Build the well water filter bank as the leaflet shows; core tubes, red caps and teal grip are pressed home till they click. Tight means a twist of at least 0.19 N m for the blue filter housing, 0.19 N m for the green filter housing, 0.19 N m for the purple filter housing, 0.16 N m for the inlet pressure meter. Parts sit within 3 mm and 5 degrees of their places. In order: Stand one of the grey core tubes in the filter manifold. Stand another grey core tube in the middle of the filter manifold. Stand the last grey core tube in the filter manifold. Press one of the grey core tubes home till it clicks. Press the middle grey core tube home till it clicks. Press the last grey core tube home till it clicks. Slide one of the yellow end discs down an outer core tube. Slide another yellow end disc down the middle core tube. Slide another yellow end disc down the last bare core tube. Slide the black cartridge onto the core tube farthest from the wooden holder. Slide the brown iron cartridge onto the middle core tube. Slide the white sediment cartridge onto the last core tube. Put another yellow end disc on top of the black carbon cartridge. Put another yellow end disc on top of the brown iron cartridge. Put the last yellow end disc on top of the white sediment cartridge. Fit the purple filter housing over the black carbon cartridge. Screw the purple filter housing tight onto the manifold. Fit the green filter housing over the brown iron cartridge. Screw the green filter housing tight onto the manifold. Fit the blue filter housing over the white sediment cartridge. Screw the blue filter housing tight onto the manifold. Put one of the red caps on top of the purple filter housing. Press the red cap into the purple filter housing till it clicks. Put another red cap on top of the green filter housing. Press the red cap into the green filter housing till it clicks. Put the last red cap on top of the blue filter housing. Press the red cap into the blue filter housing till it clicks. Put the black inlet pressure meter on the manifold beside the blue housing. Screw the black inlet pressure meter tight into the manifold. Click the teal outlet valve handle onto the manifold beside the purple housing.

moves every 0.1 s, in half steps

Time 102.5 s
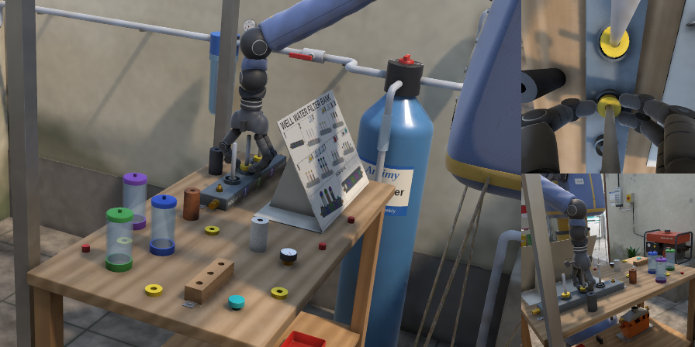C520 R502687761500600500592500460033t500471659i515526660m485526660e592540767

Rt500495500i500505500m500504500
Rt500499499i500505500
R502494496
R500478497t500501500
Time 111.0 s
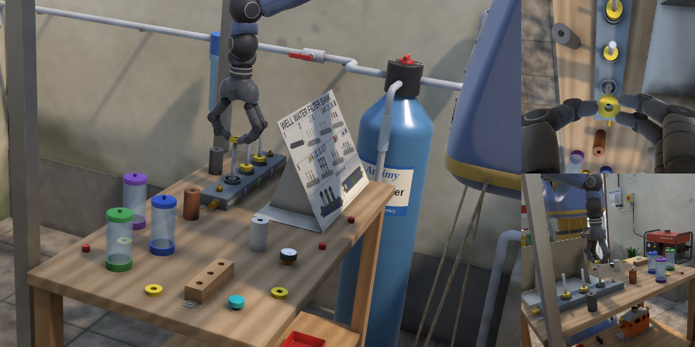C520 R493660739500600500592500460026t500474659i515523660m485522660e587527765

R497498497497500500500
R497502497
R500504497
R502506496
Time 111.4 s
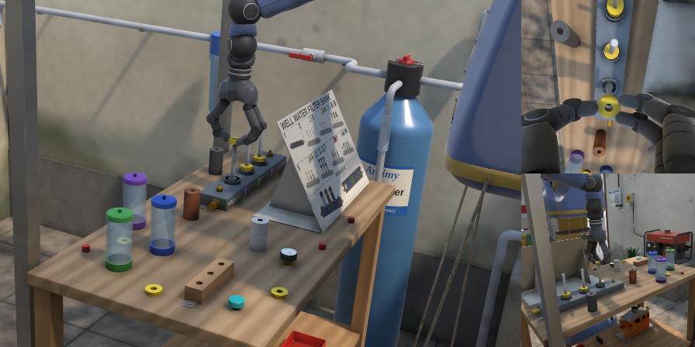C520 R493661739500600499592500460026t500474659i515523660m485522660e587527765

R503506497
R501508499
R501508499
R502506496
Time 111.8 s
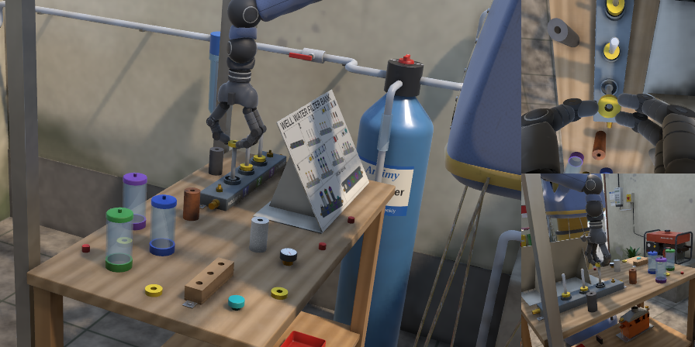C520 R493663739500600499592500460026t500474659i515523660m485522660e586529765

hold
hold
hold
R501516499
R500536497
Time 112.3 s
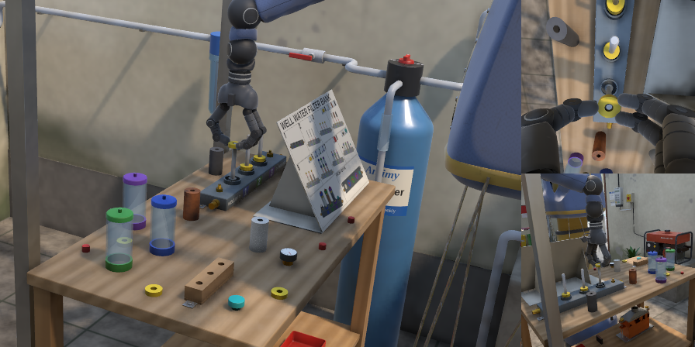C520 R493665739500600499592500460026t500474659i515523660m485522660e586530765

R500552497
R500558497
R503562497e482534489
R502558496
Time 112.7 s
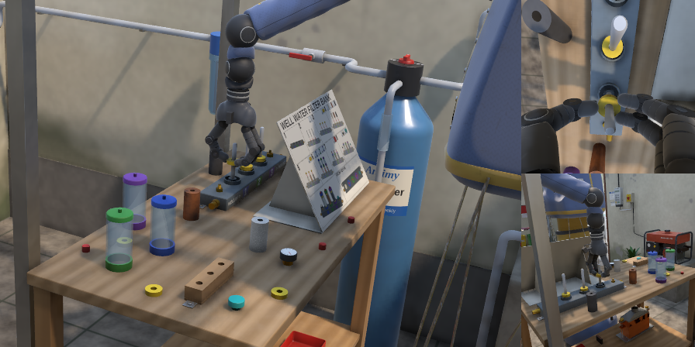C520 R493678739501600499592499460026t500474659i515523660m485522660e583536763

R500548497
R500538497t500502499
R501522499t500501500i500499500m500499500
R500508497t500499500i500501500m500501500
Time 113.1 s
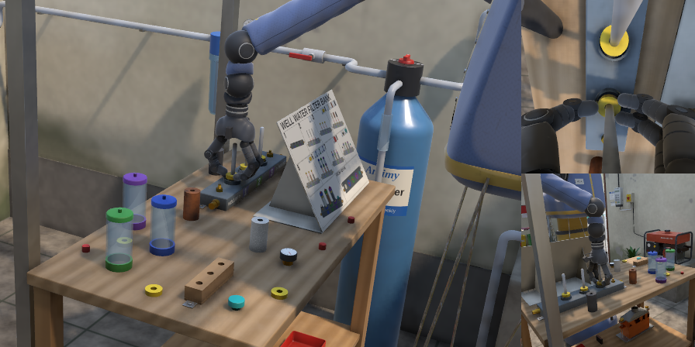C520 R493687739500600499592499460026t500474659i515523660m485522660e581541762

Rt500498500i500502500m500502500
Rt500496500i500503500m500504500
Rt500495500i500504500m500505500
Ri500506500m500507500
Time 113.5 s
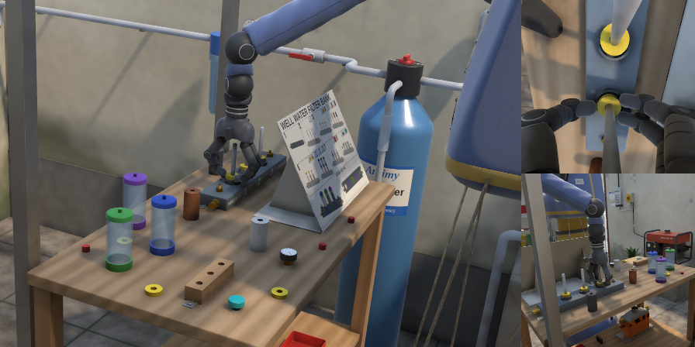C520 R493687739500600499592500460033t500470659i515526660m485525660e581542761

Ri500507500
Ri500506500
R503494497
R503478497
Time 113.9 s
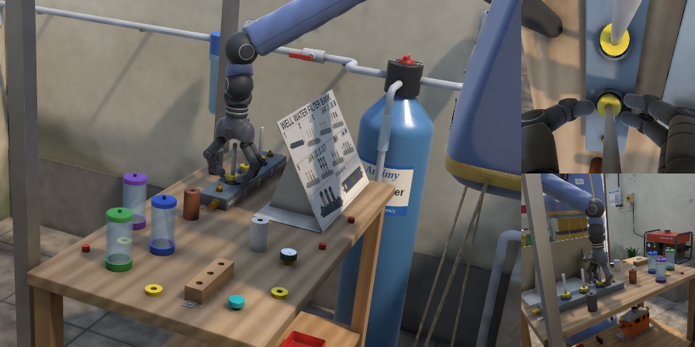C520 R493687739500600499592500460041t500468659i515533660m485530660e581541762

R501460499i500499500
R500448497i500498500
R501444499
R503444497i500498500
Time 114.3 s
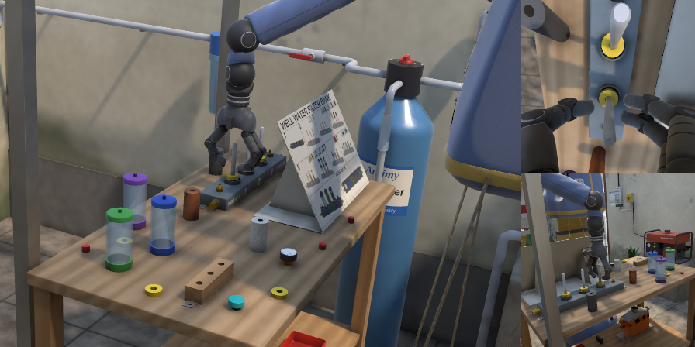C520 R493678739500600499592500460041t500468659i515532660m485531660e584537763

R500442497t500497500i500502500m500503500
R500444497e501468501
R500446497e499470501
R501444499
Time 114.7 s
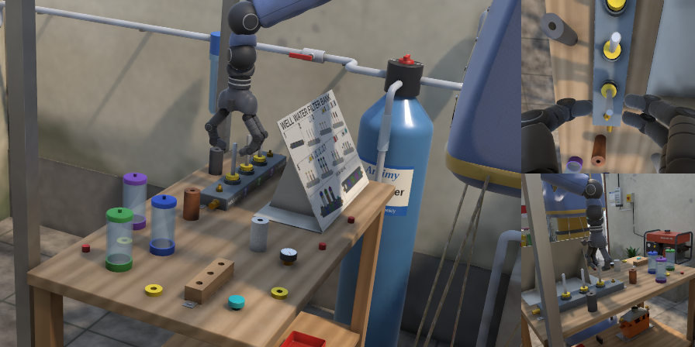C520 R492666739500600499592500460045t500465659i515533660m485533660e586529764

R501444501
R490442528
R482452554
R471476578
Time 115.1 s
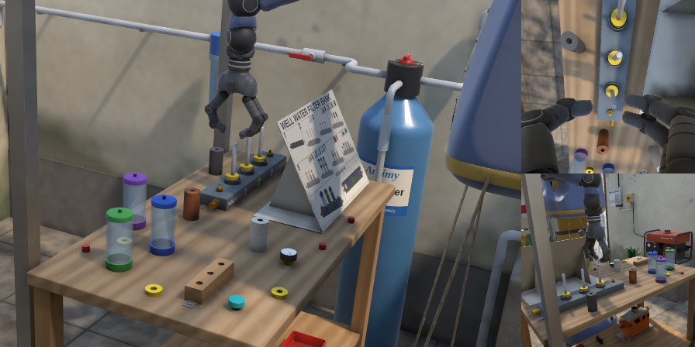C520 R491655745500600499592500460046t500465659i515533660m485533660e588524765

R466502590
R466522596503500500500
R467530595
R470544589e456532478
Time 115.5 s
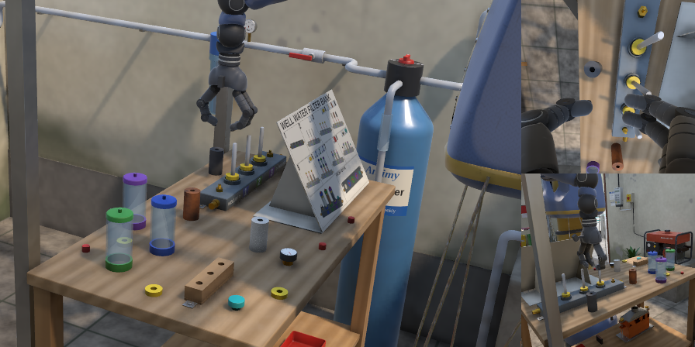C520 R484659766500600499592499460046t500465659i515533660m485533660e583527763

R472554577
R483560550
R492558524
R500544506
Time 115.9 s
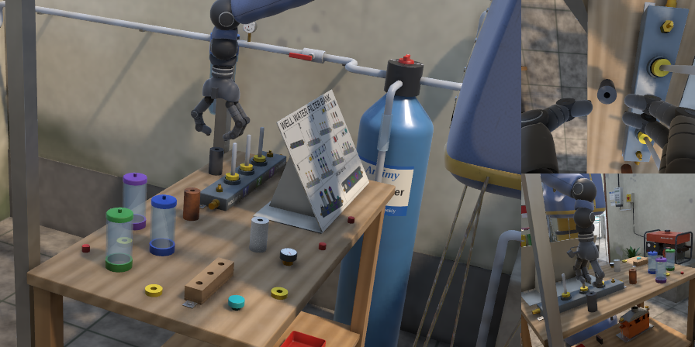C520 R480672778501600499592499460046t500465659i515533660m485533660e575535759

R500526500
R503512497
R502504496
R500500497
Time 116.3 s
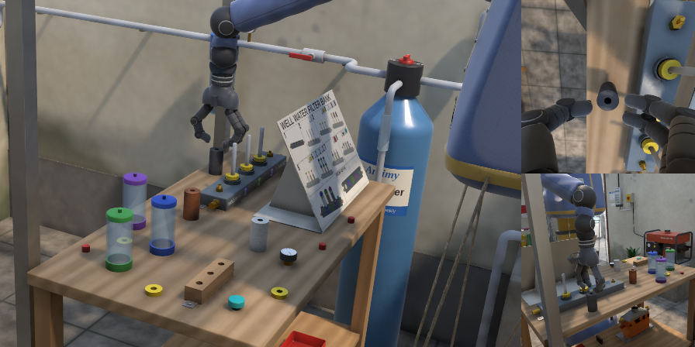C520 R480676778500600500592500460046t500465659i515533660m485533660e575538758

hold
hold
hold
R503516497m500499500
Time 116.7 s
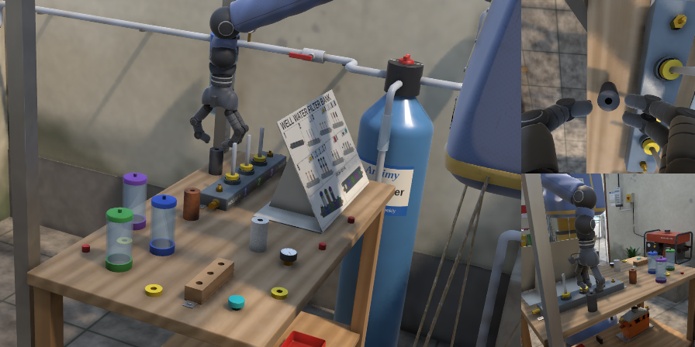C520 R479677778500600500592500460046t500465659i515533660m485533660e575538758

R500536497t500502499i500497499m500497499
R500548497t500500501i500499500m500499500
R500542497t500502499i500497499m500497499
R502526496t500505500i500498500m500497500
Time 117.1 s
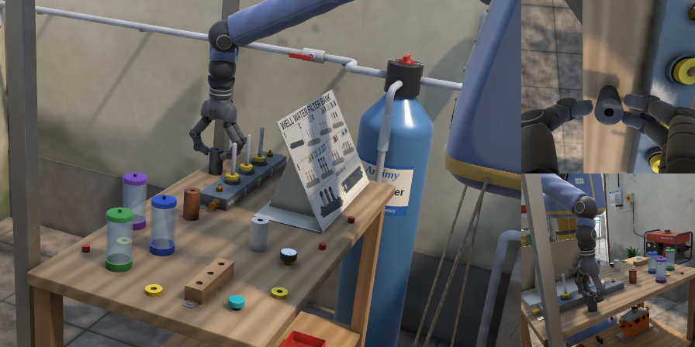C520 R480687778500600500592500460043t500466659i515532659m485531660e572544756

R502508496t500507500i500496501m500495501
R501496499501502501500i500496501m500496501
Ri500496500m500495500
Rt500503500i500495500m500495500
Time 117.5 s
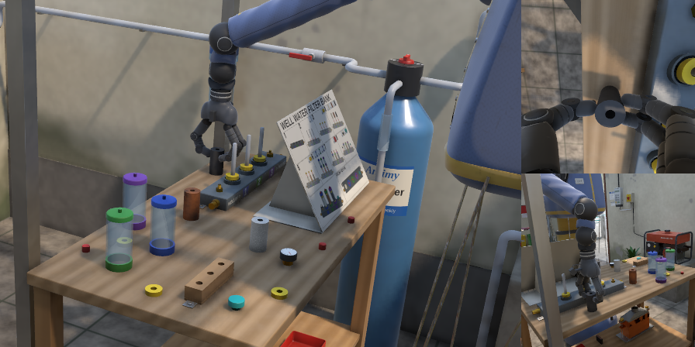C520 R479687779500600500591500460033t500472659i515528660m485527660e572545756

Rt500498500i500499500m500499500
Rt500501498i500498499m500498499
Rt500505497i500495498m500496498
Rt500508496i500494497m500494497
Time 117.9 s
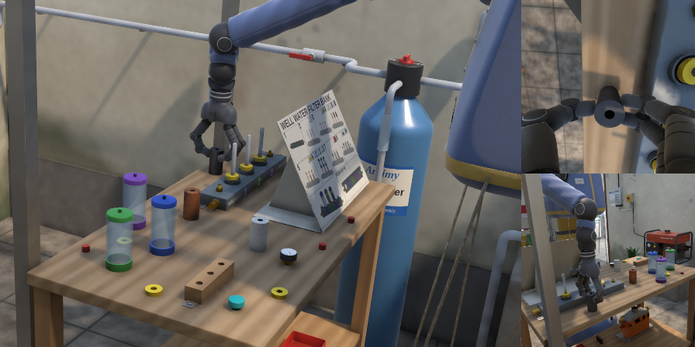C520 R479687778500600500591500460031t500472658i515527660m485525660e572545756

hold
R503494497t500508497i500493497m500493497
R503482497i500493498m500493498
R503468497
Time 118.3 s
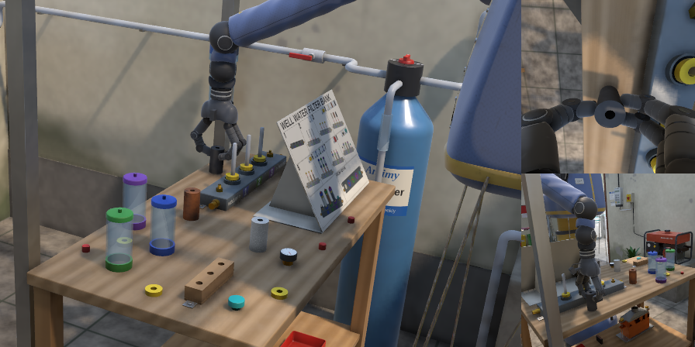C520 R480686779500600500591500460030t500473658i515526660m485525660e573544756

R503448497
R506430497
R517412498e518448516
R528400501
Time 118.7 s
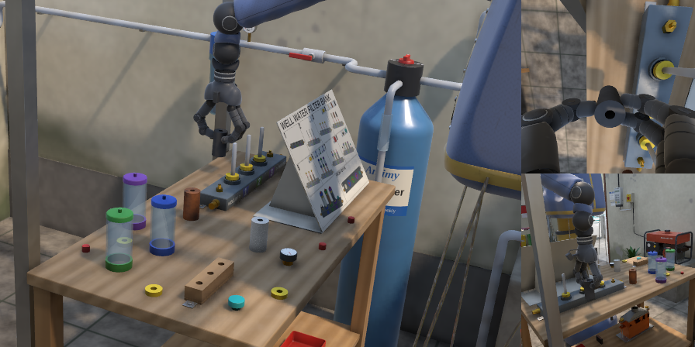C520 R482671779499600500592501460030t500473658i515526660m485525660e577535760

R544400504
R559408506
R575420508
R585430507
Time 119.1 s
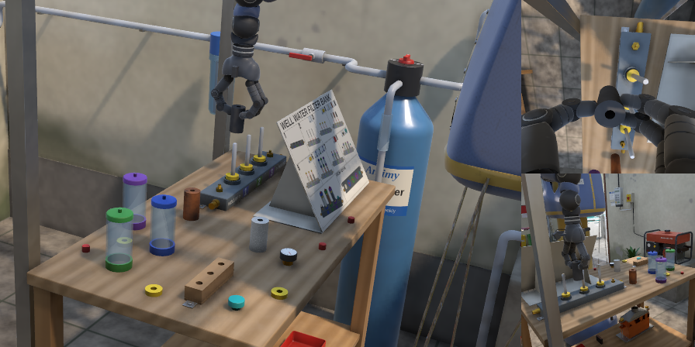C520 R495653780499600501591501460030t500473658i515526660m485525660e593523768

R590436507
R586444506
R565470503
R540498502
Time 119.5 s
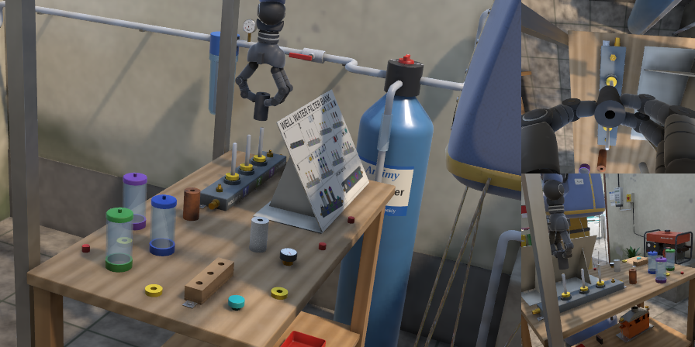C520 R510644781499600500592501460030t500473658i515526660m485525660e611518774

R517516501e493504498
R504518499500500497500e486504497
R500512497
R503506497
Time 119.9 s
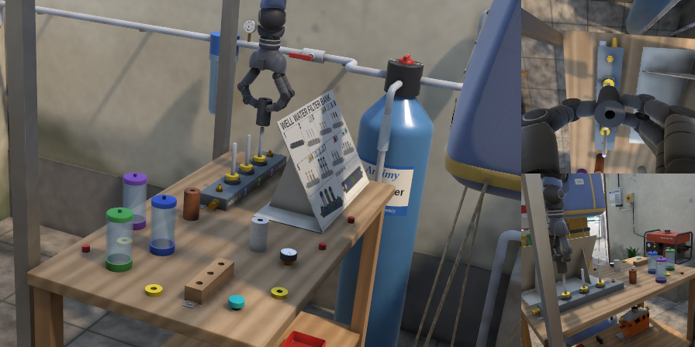C520 R511648781500600500592500460030t500473658i515526660m485525660e611519774

hold
hold
hold
hold
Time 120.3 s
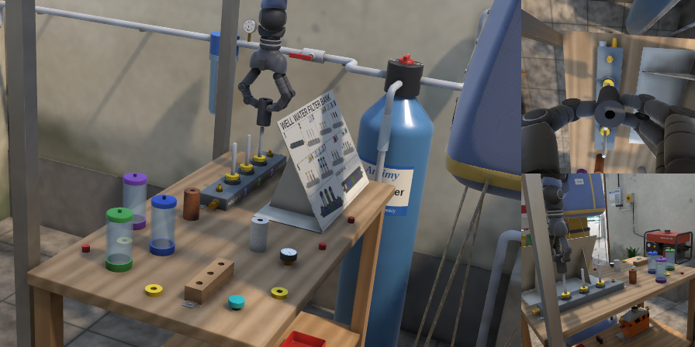C520 R512648782500600500591500460030t500473658i515526660m485525660e611519774

hold
hold
hold
hold
R499498496499500499500
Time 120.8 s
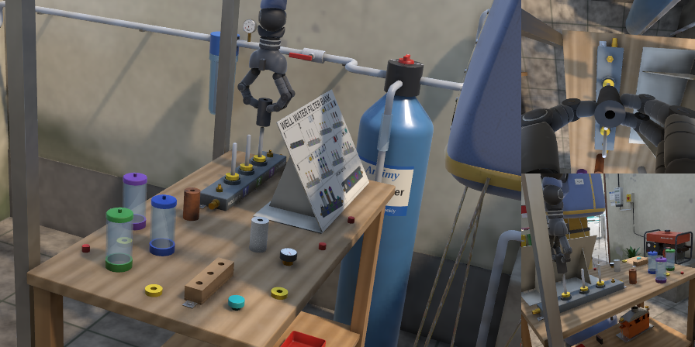C520 R512648781500600500592500460030t500473658i515526660m485525660e611519774

R496500496497500497500
R496500496t500507498i500493497m500493497
R499500496
R501502499
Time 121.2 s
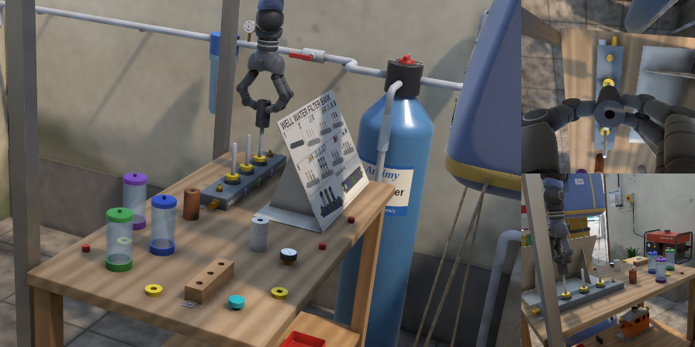C520 R511649781501600499591498460030t500473658i515526660m485525660e609520773

R503502497
R502504496
R500504497
R500506497
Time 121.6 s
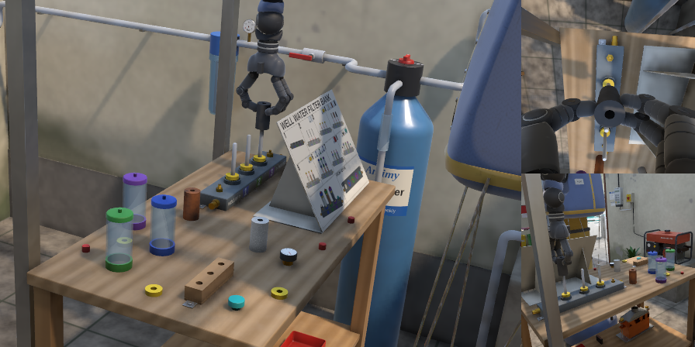C520 R511651781501600499591498460030t500473658i515526660m485525660e609520773

R500506497
hold
R503498497
hold
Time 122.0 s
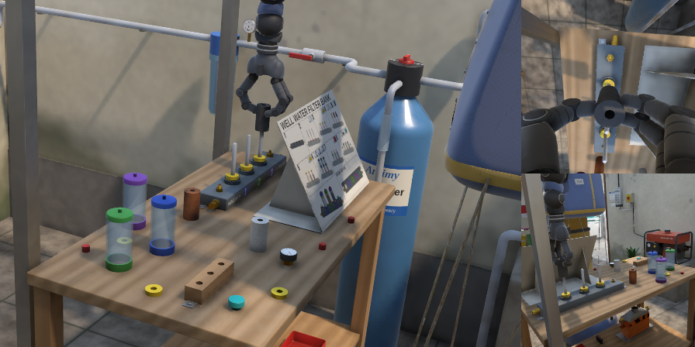C520 R511652781501600499592498460030t500473658i515526660m485525660e609521773

hold
R502514496
R502532496
R502546496
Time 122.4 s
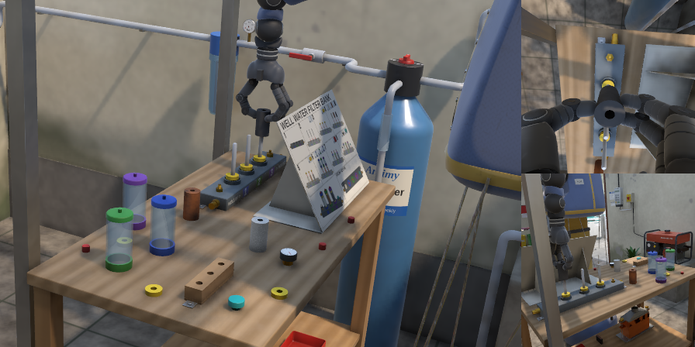C520 R511656781502600499591498460030t500473658i515526660m485525660e608523773

R500550497
R501554499
R501552499
R502544496
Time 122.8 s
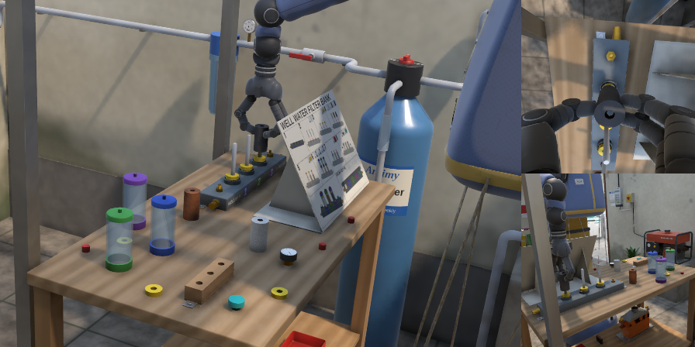C520 R511669781502600499592498460030t500473658i515526660m485525660e605529772

R502532496t500505499i500494498m500495498
R500516497t500502499i500498499m500498499
R500504497t500499500i500501500m500501500
Rt500498500i500502500m500502500
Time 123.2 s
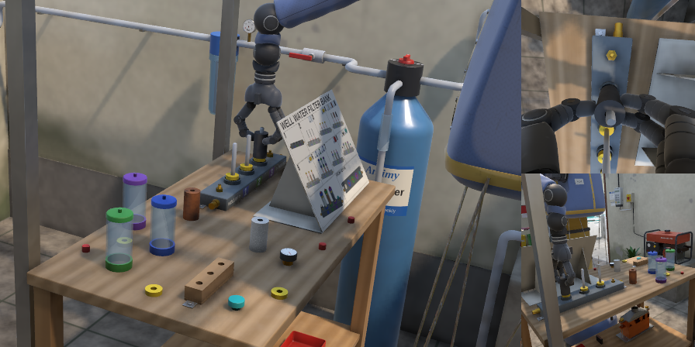C520 R511673781501600499592498460032t500471658i515527660m485526660e604532772

Rt500497500i500503500m500503500
Rt500496500i500504500m500504500
Rt500494500i500506500m500507500
Rt500496500i500504500
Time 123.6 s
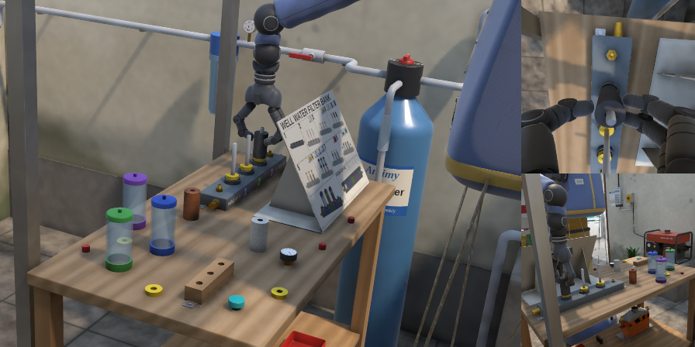C520 R511673781501600499592498460042t500467658i515532660m485531660e604532772

hold
R503494497
R503478497e494492500
R500458497e497478500
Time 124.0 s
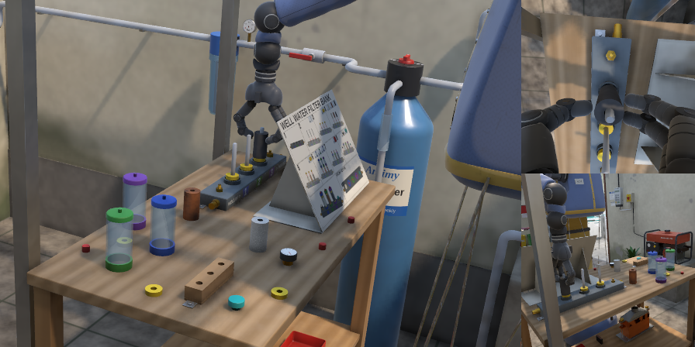C520 R511671781501600499592498460046t500465658i515533660m485533660e604531772

R500444497e501474501
R499442493e504480502
R487446471
R479460444
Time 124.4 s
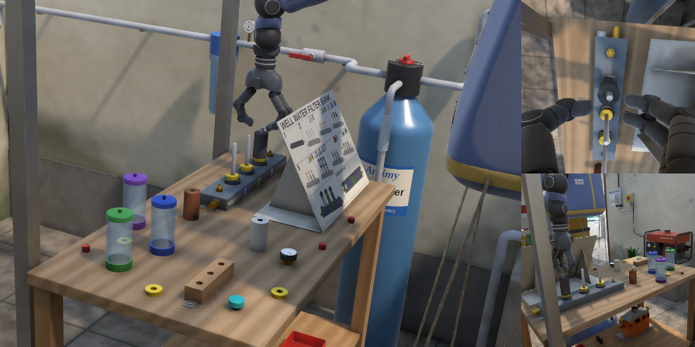C520 R510661779501600499592499460046t500465658i515533660m485533660e606525772

R463470418
R458490400
R453498392e437506476
R451500393e436506477
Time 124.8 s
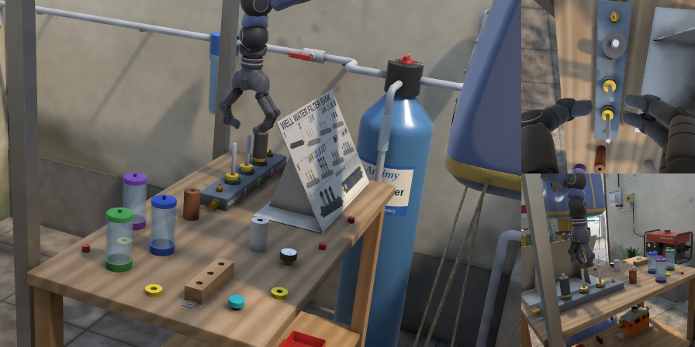C520 R499658757501600499592498460046t500465658i515533660m485533660e597525769

R454502393e436508474
R456504392
R454504390
R451502393501500501500
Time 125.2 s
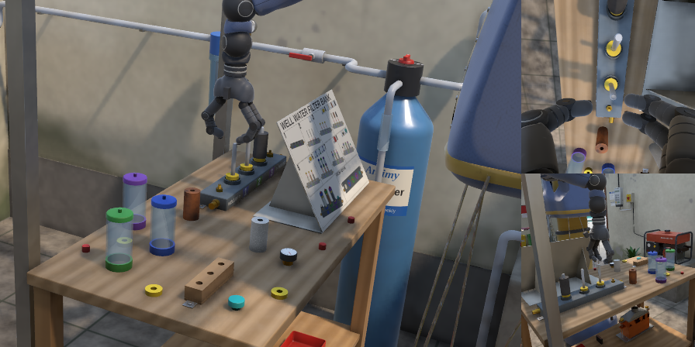C520 R490659738501600499592498460046t500465658i515533660m485533660e583526763

R454504393
R456504392
R455508395
R454510396e430512450
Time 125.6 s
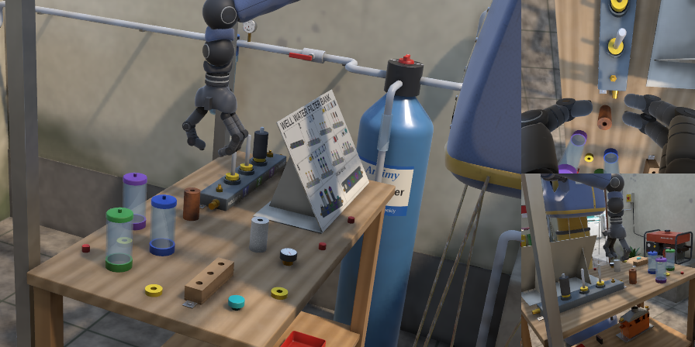C520 R480661716501600500592499460046t500465658i515533660m485533660e569530755

R455520395e429516443
R459530402e433528444
R468544426500500503500e448540455
R482562454e469546469
